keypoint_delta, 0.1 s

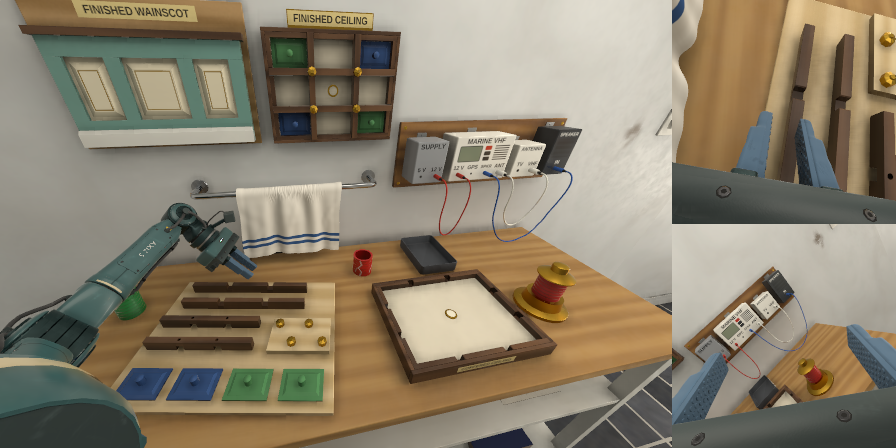R 520 92 51, 31 7 95, 86 40 -31, 110. L -232 428 498, 66 75 -1, -1 0 -100, 23. Base. Head 21 30. Camera 500, 0 50 87, 100 0 0

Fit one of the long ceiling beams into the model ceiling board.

L500501499500500500500500500
